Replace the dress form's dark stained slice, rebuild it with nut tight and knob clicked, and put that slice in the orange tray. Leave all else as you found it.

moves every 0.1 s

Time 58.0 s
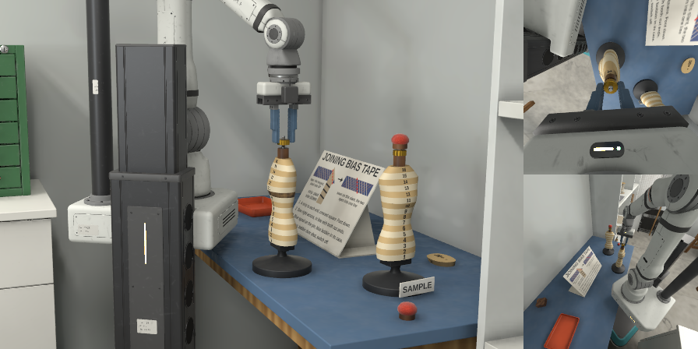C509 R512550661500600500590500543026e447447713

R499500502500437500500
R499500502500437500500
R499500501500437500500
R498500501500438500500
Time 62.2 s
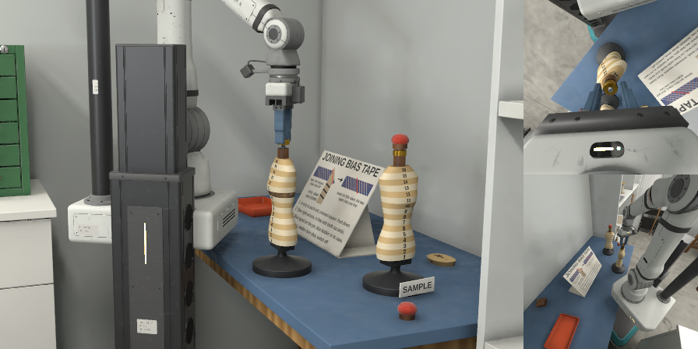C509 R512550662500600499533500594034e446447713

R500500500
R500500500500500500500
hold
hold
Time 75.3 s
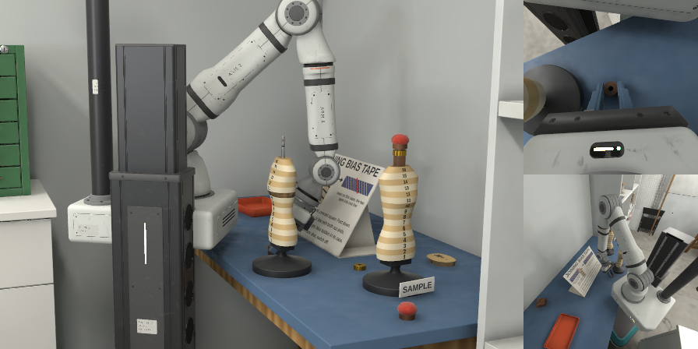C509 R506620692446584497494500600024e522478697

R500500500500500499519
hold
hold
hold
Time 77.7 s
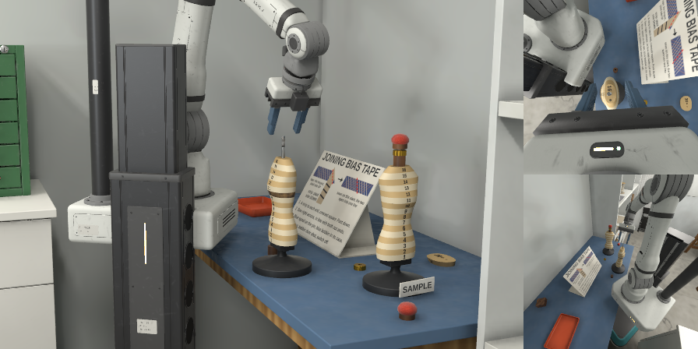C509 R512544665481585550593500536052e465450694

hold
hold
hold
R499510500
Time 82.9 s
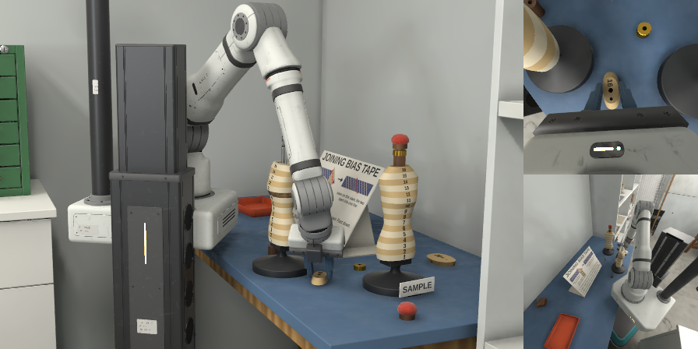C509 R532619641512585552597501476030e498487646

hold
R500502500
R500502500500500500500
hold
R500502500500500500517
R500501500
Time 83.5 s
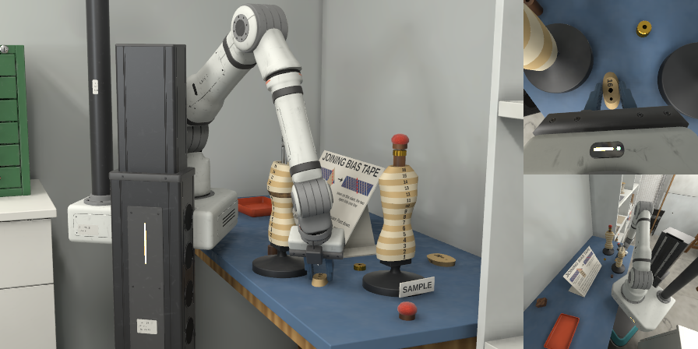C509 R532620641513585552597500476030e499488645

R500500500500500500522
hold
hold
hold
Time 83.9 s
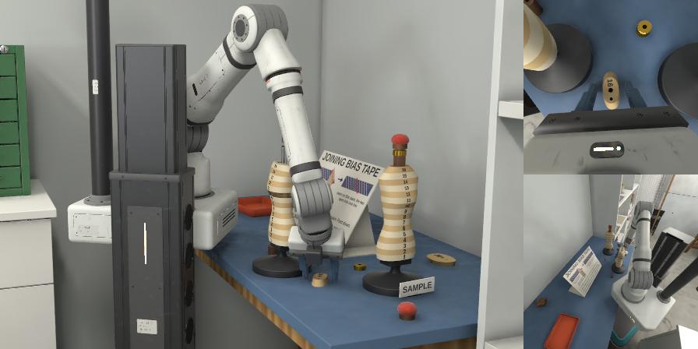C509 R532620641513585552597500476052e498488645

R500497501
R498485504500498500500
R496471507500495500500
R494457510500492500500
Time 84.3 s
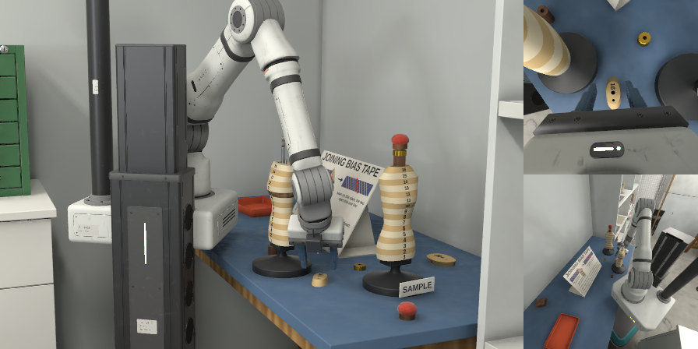C509 R531615642511585552598500479052e497483648

R492450511500490500500
R491445506500488500500
R491444499500486500505
R492444493500485501500
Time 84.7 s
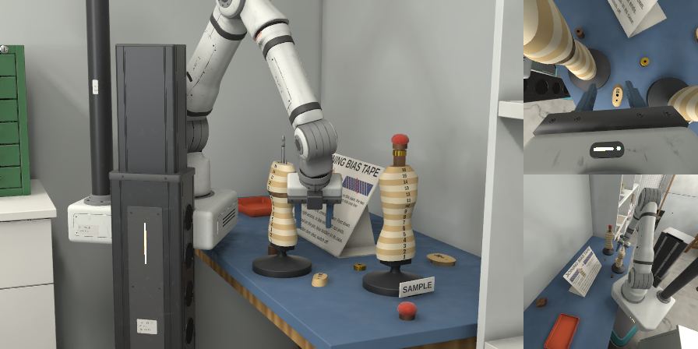C509 R527590644501585552600500498054e490470660

R492444492500485501500
R490444495501485500500
R487445500501485500500
R483449510501486501500
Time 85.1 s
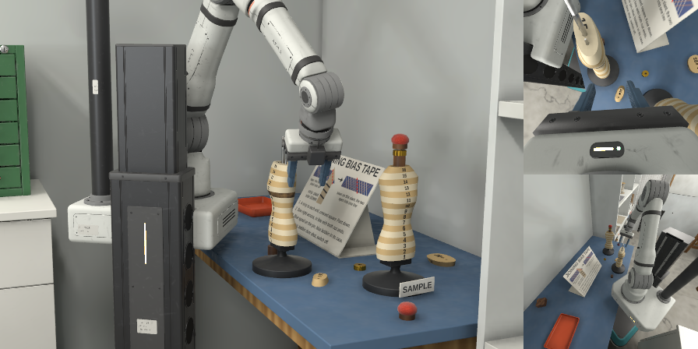C509 R523567643490585552598500519057e483462669

R480455522500487501500
R477466534500488500500
R476477541500489500500
R480490539
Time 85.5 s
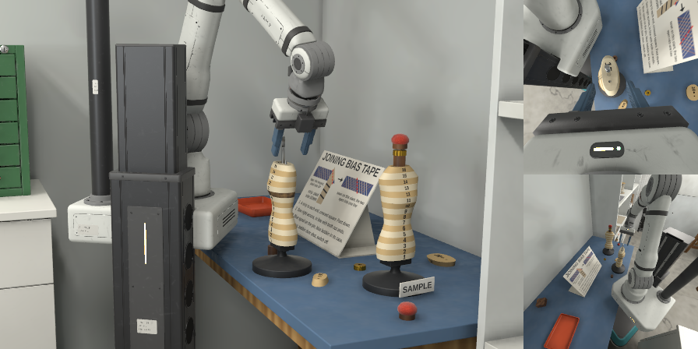C509 R514554657482585549594500535057e473453684

R486499530501497501500
R493503516
R498502505
hold
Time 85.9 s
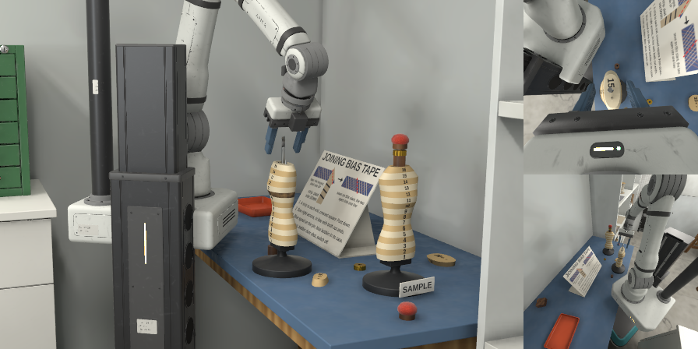C509 R511555663481585549593500536057e470451690

hold
R500509500
R500517500
R500519500
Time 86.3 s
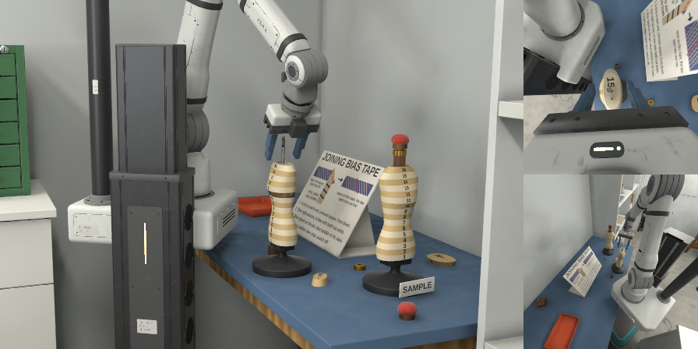C509 R511559663481585550593500536057e471452688

R500514500
R500507501
hold
R500500500
R500500500500500500460
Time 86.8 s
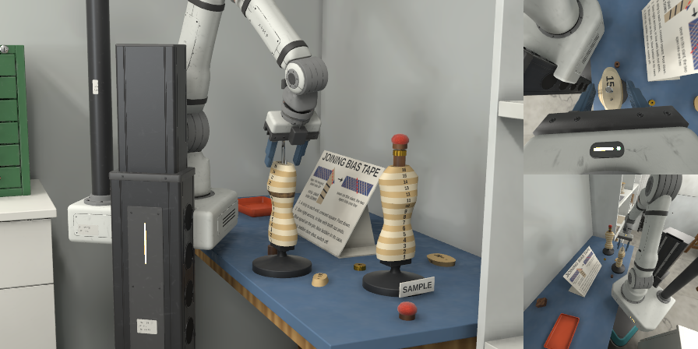C509 R511562663481585549593500536057e473453686

R500500500500500500460
R500501500500500500460
R500500500500500500460
R500500500500500500460
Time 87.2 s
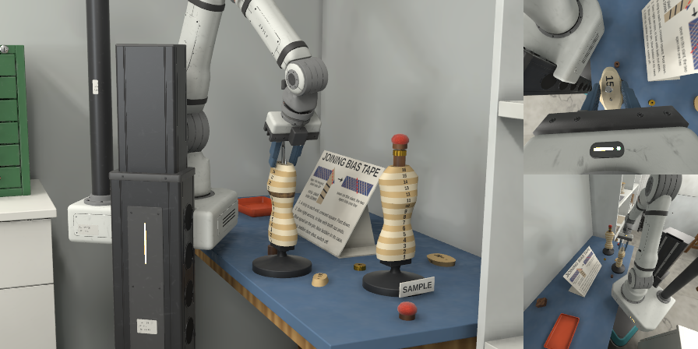C509 R511562663481585550593500536037e473453686

R500500500500500500462
hold
hold
R500487500
R500474500
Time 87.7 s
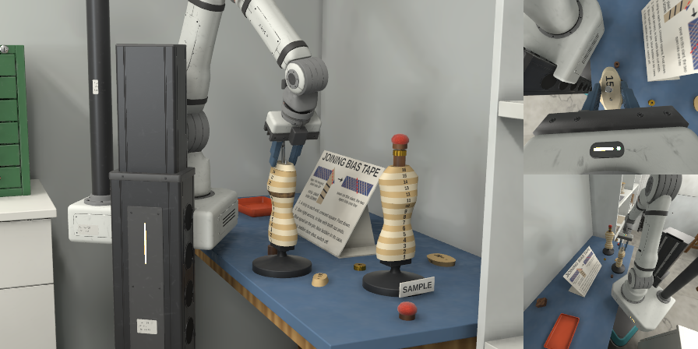C509 R511561663481585550593500536036e472452687

R499465500
R499464500
R499466500
R499471500
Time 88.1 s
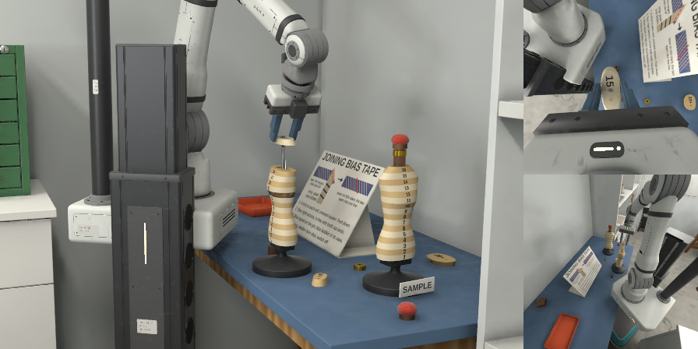C509 R511546663481585549593500536036e466450693

R499483500
R500494500
hold
hold
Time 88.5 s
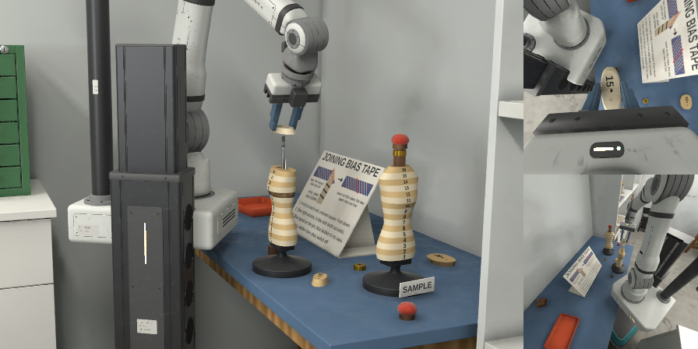C509 R511542663481585550593500536036e465450694

R509497490
R518495479
R526500466
R528508460
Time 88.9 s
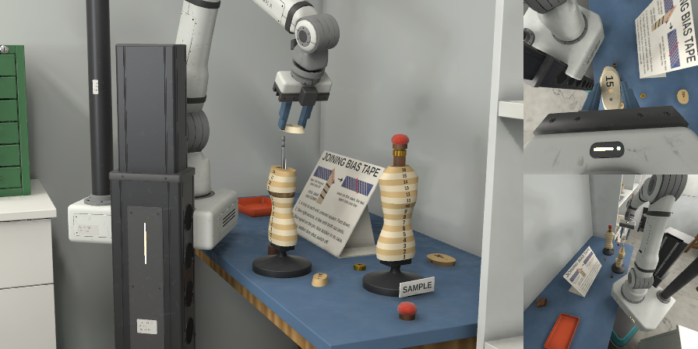C509 R517541655481585550593500536036e471452688

R526518457
R523527458
R519535461
R516539464
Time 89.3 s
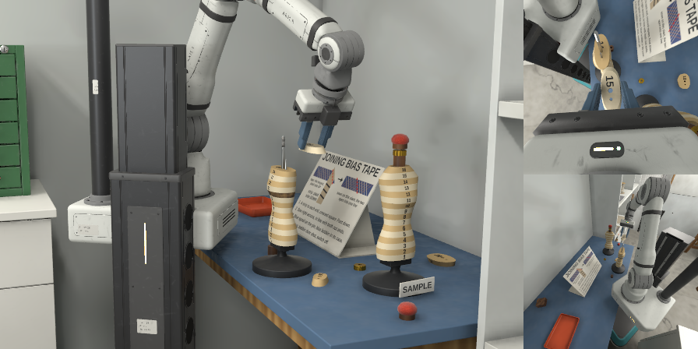C509 R526551638481584550593500536036e483461672

R514542466
R513544468
R513545469
R513546470
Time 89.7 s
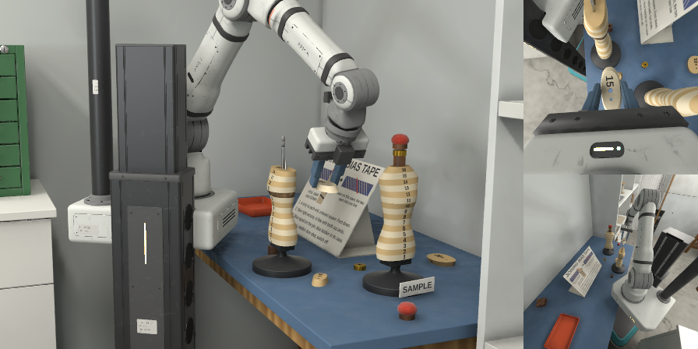C509 R532569624481584550593500536036e492473658

R513546471
R514546472
R515546473
R516546473
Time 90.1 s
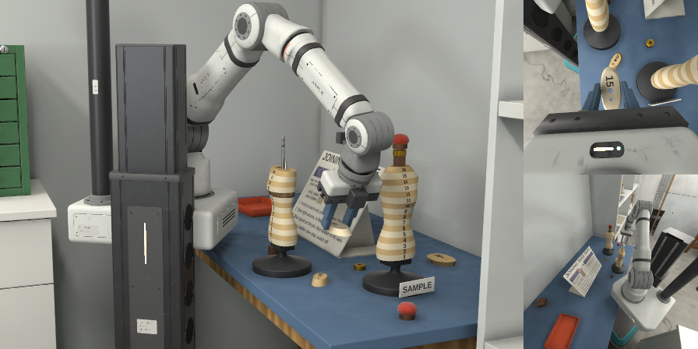C509 R537588612480584550593500536036e500489646

R518547474
R519547476
R518547480
R516546484
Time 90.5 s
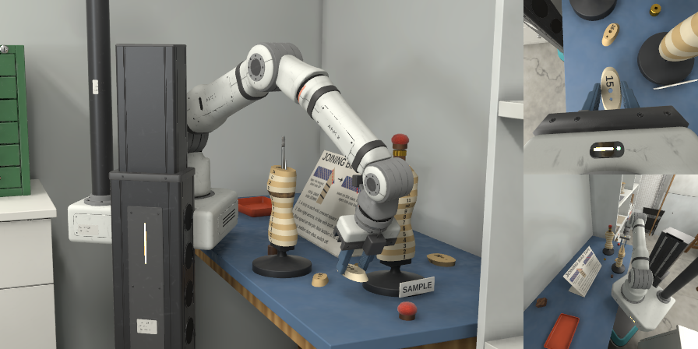C509 R543605603480584550593500536036e507510636

R511538490
R505528496
R501516500
R500509500
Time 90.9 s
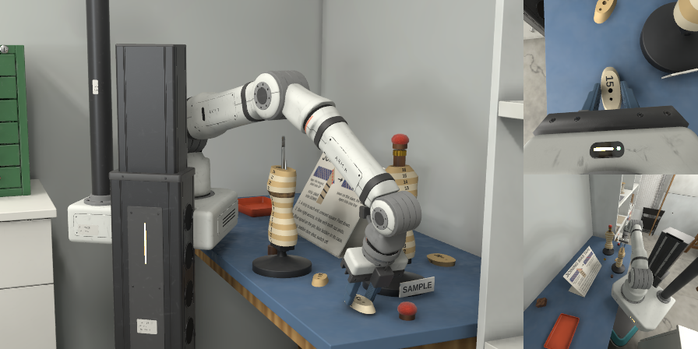C509 R547620599481585550593500536036e510522633

R501504500
hold
hold
R500500500500501500517
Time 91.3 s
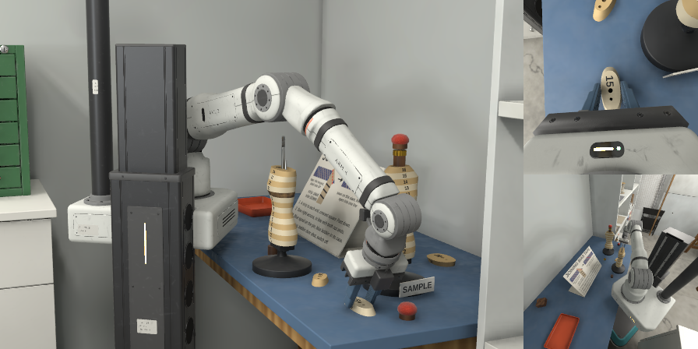C509 R547621599481585550593500536036e510522633

R500500500500501500522
hold
R500499501
hold
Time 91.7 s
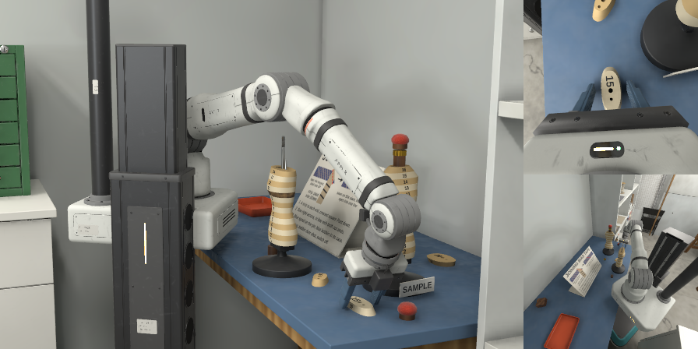C509 R547621599481585550594500535058e510522633

R500497501500499500500
R496486502500496500500
R489472505500493500500
R478462510499488500500
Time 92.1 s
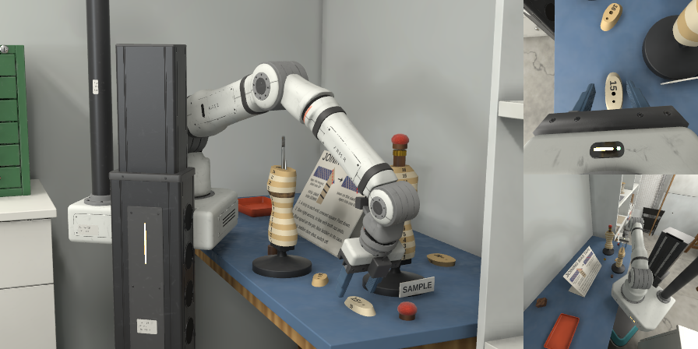C509 R544613601478585548591500542058e509517635

R468459515500483500500
R463458517500479500500
R461459517500477500500
R460460518500475501500
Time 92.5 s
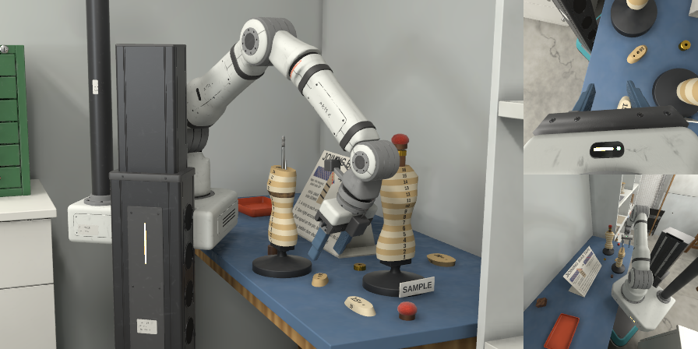C509 R531598607467585541577500563058e503495643

R460461519500474501540
R461461520500473501540
R463460521500473501540
R465460522500472501540
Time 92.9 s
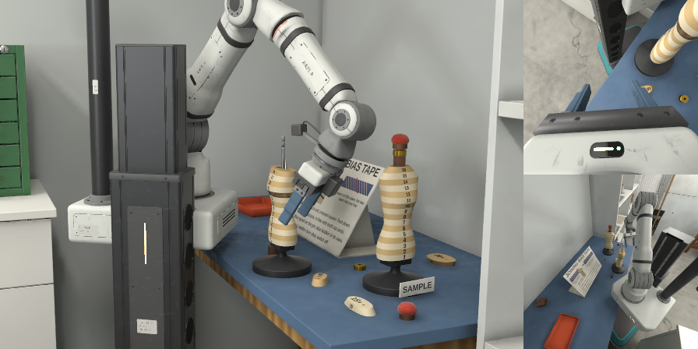C509 R513580616453585523544500590080e495475657

R467460524500472501535
R470460527500472501500
R474460530500473501500
R480462535501474501500
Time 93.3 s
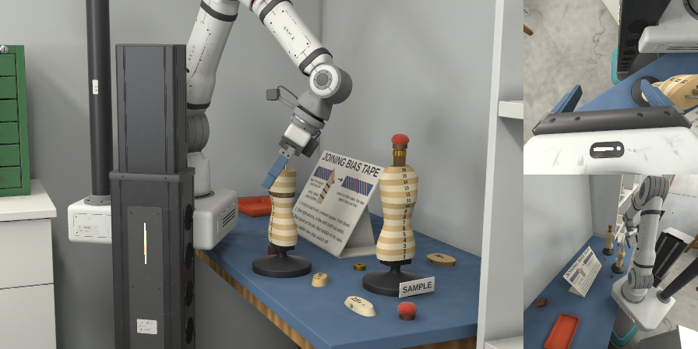C509 R502564628447585503506501600110e482459677

R485465539501475500500
R495472544500477500500
R505479548500479500500
R517491549500482501500
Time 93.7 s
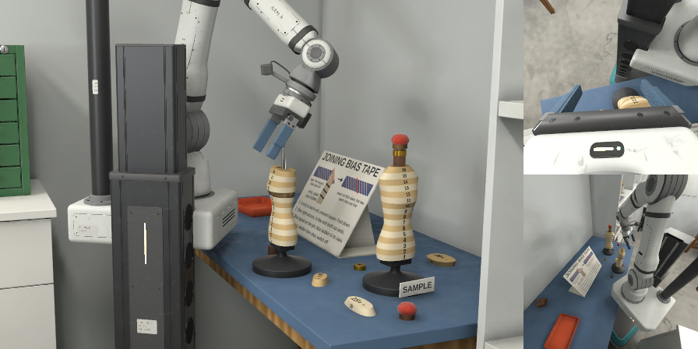C509 R501553647449585486474501597110e469450696

R523501547501486501500
R524510538501492501500
R520514527
R512511514
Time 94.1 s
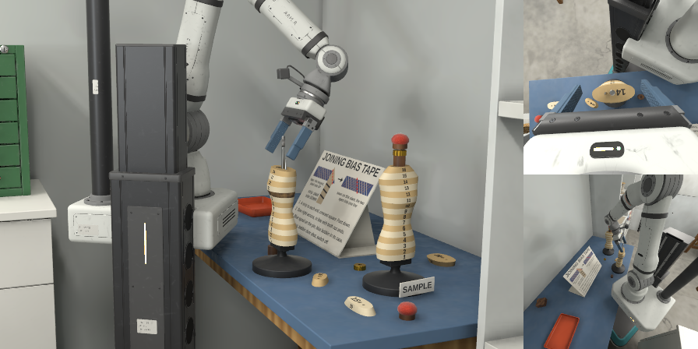C509 R510557660450584480464500593110e471450701

R505505505
hold
hold
R501509501
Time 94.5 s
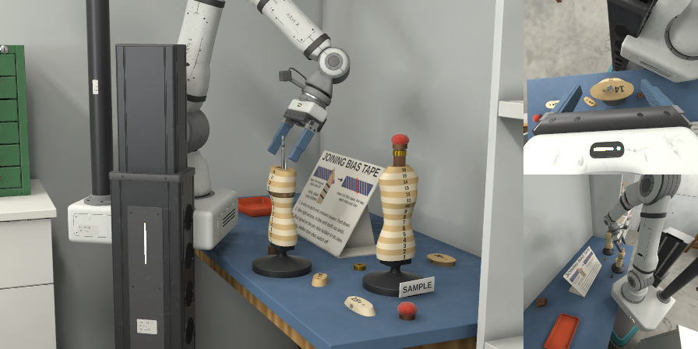C509 R511558661450585481464500593110e472450701

R501518501
R501519500
R500514500
R499507500
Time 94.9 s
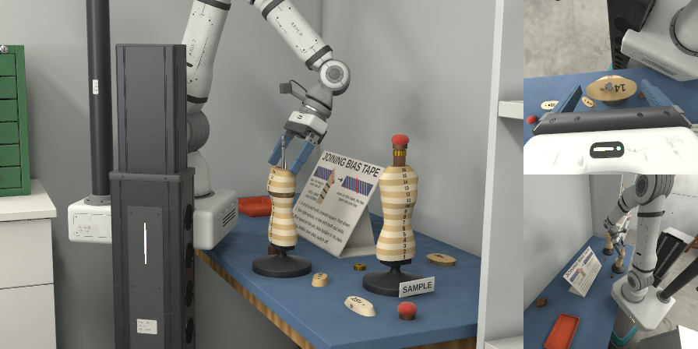C509 R511565661450585481464500593110e477451699

hold
hold
R500500500500500499460
R500500500500500499460
R500500500500500500460
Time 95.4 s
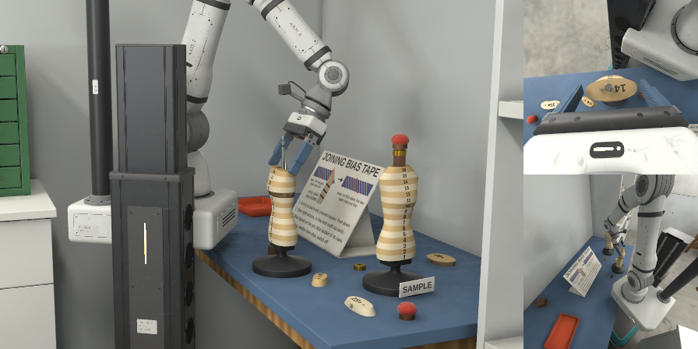C509 R511565661451585481464500593105e477451699

R501500500500500500460
R501500500500500500460
R500500500500500500490
R500500500500500500490
R500500500500500500490
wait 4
R500490500
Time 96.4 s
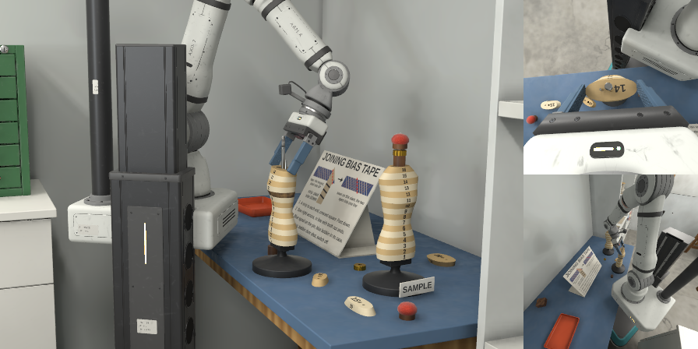C509 R511565661451585481464500593094e477452699

R500479500
R500471500
R500469500
R500468500
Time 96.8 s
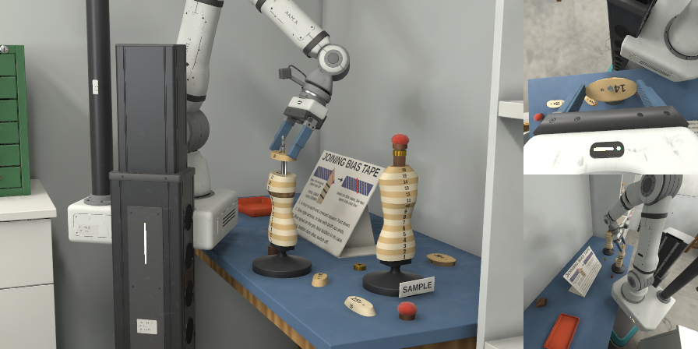C509 R511556661451585481464500593094e470450701

R500469501
R500472501
R499477500
R500486500
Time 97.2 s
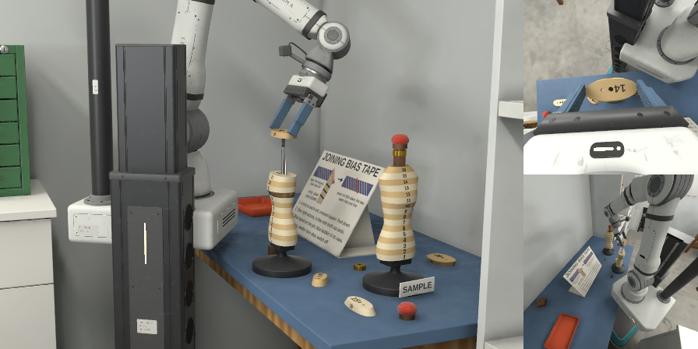C509 R511543661451585481464500593094e464448704

hold
hold
hold
R500498514
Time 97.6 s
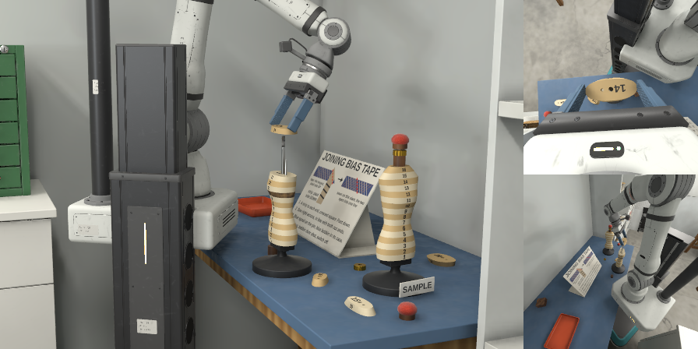C509 R511542661450585481464500593094e464448704

R500496529
R500499543
R499506550
R497515553
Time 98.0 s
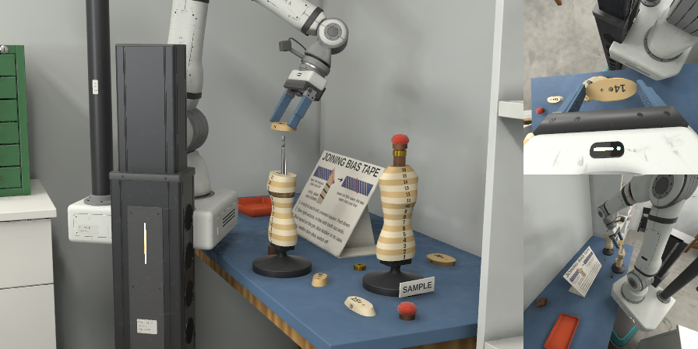C509 R511542677451585480464501593094e460448707

R495521552
R494526550
R493529547
R491532546
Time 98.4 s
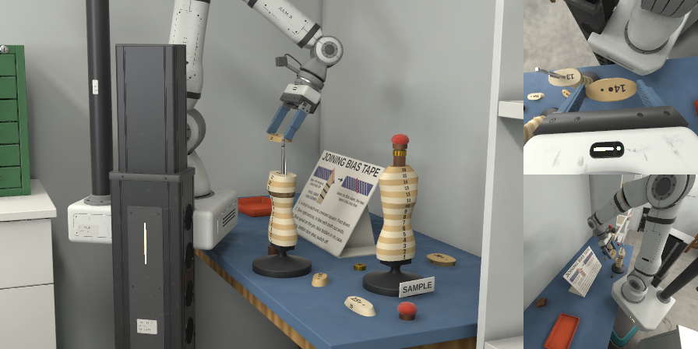C509 R509552698450585480464501593094e462448710

R489533545
R488534544
R487535543
R486536542501501500500
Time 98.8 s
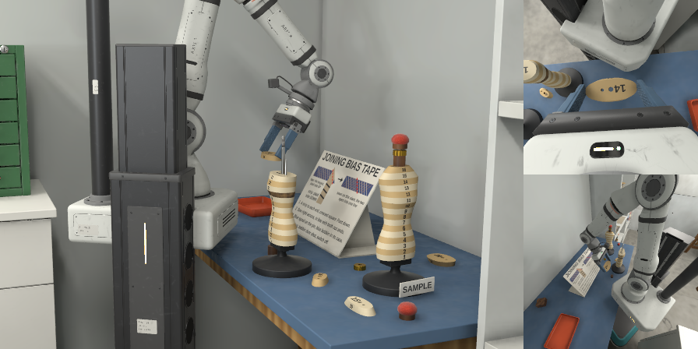C509 R505566716450585480464501593094e470449714

R485536541
R484536540
R482536540
R481536540
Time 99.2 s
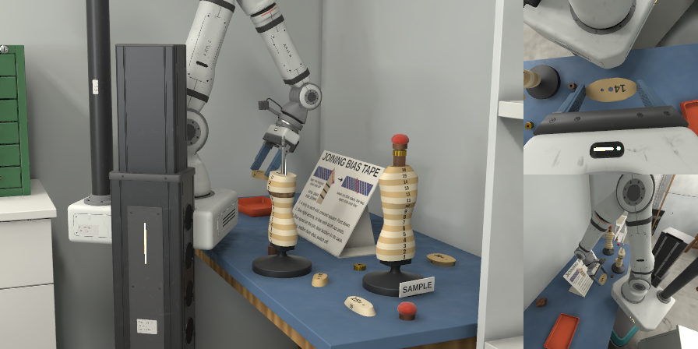C509 R498581733450585480464501593094e480453723

R481537540
R480537539501501500500
R480537538
R479537537
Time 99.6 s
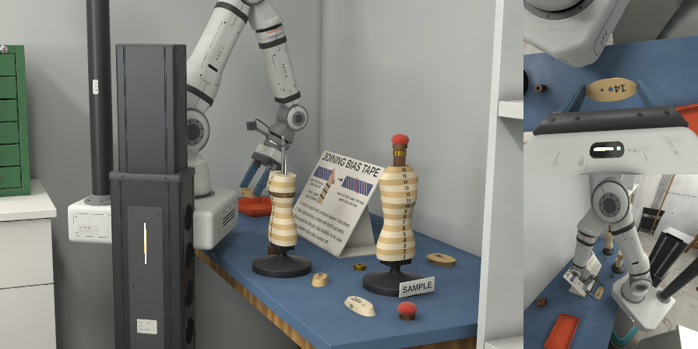C509 R491594747450584480465501594094e490460739

R479539535
R481541532
R484541527
R489535517
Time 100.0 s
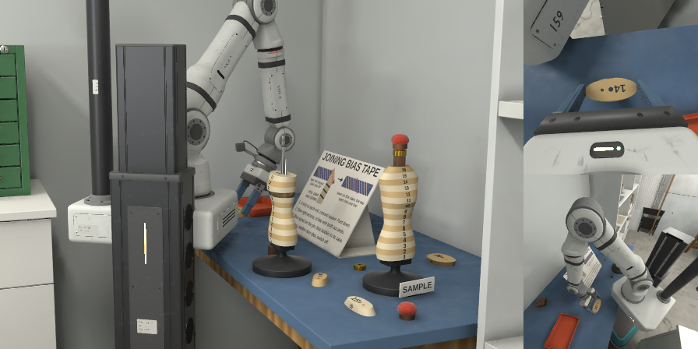C509 R483612762450584480465501594094e496472757

R495527508
R499518502
R501510500
R501504500
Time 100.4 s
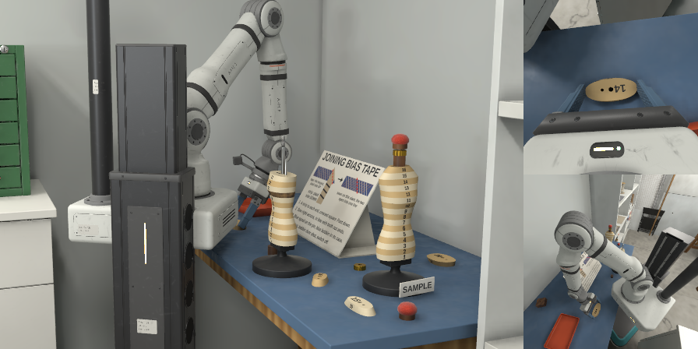C509 R481620764450585481465500594094e499478763

hold
hold
R501501500501500499512
R501500500501500499516
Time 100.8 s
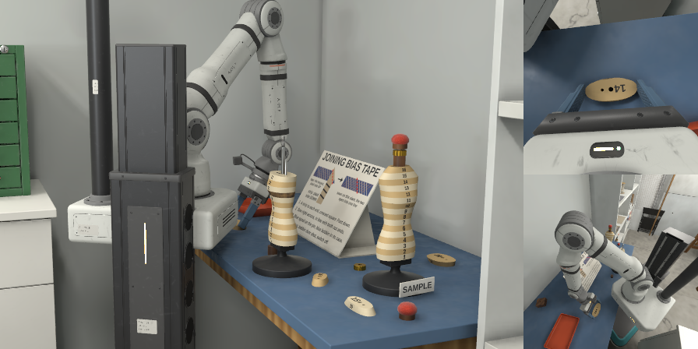C509 R481620764450585482465500594099e499478763

hold
hold
hold
R500497499
R501485495
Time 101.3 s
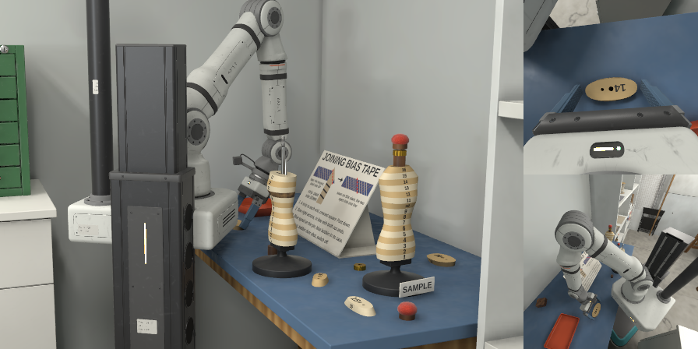C509 R482620764451585482465500594110e499478762

R504473488
R511464478
R518462469
R524463463
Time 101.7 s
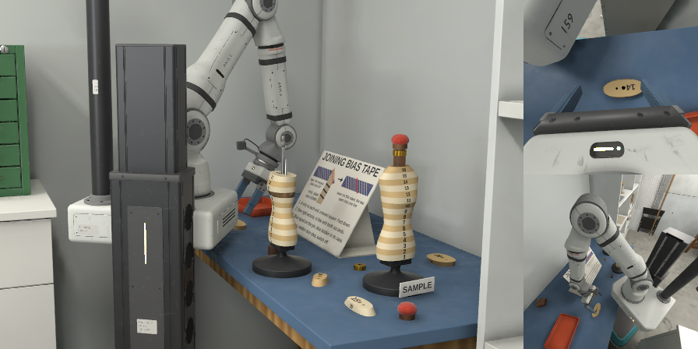C509 R486606756451585482465499594110e495467749

R527466461
R529468461
R531470461
R532470461
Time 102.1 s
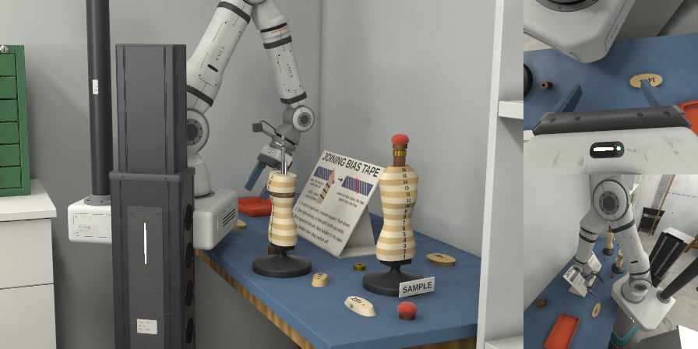C509 R497593740450585483466499594110e491458731

R532471461498499500500
R530471460
R528471459
R527471456
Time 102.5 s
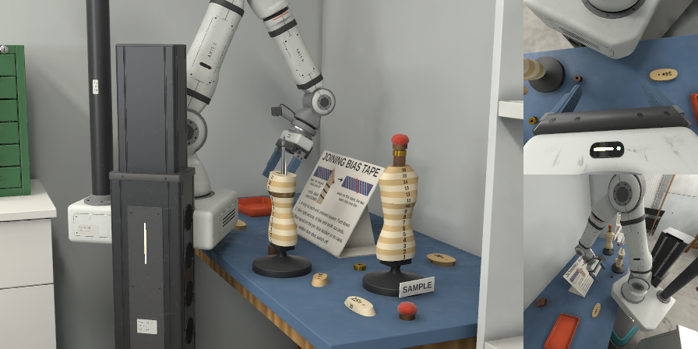C509 R508582725451585482465500594110e486454720

R525472455
R520474452
R516475450
R511477448
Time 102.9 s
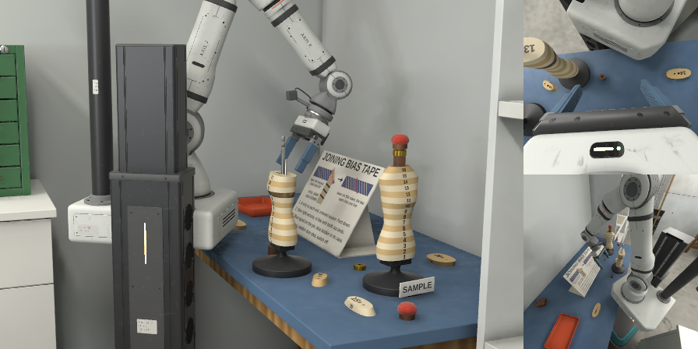C509 R516571706451585482465500594110e481452711

R507478447
R501481446
R496484445
R490488444
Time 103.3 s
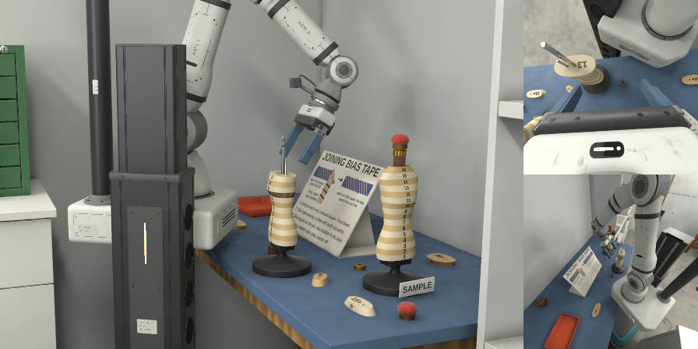C509 R517562681451585482465500594110e476451705

R486492446
R485498456
R488502468
R493503482
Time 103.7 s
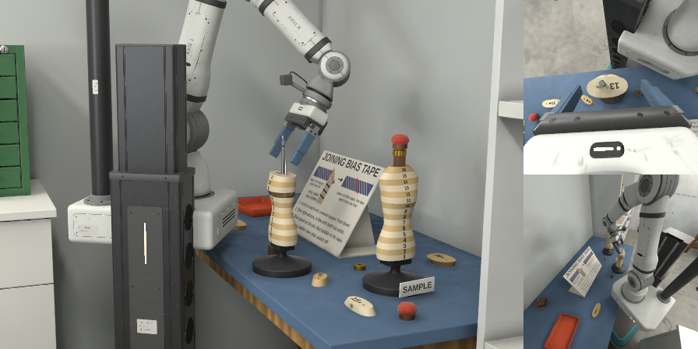C509 R511560663451585482465500594110e473450700

hold
hold
hold
R500509500500499500500
